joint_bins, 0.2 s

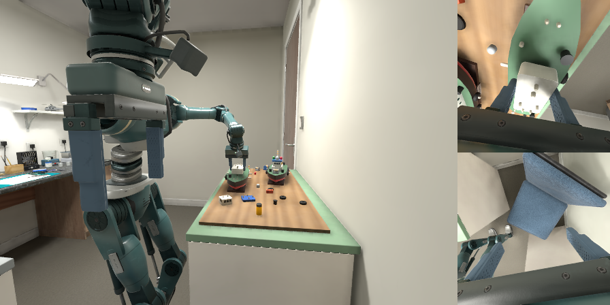R joints 138 15 123 87 32 61 109, 355 -579 264, 0 0 -100, 0 -100 0, 110. L joints 93 40 -110 110 -102 95 -19, 414 234 112, 0 41 -91, -100 1 0, 56. Torso joints 467. Base. Camera 502 -806 330, -13 98 -13, 99 13 0

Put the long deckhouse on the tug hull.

128 128 128 128 128 128 128 255 126 128 127 128 125 126 131 107 128 128 128 128
